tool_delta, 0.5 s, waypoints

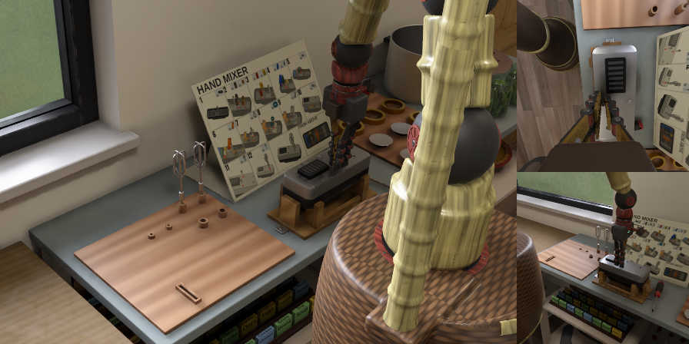R 224 886 1418, 0 100 0, -70 0 71, 8. Base. Camera 1038, 2 55 84, 100 -5 0

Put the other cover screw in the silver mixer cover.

R501499506501501500498 B500500500
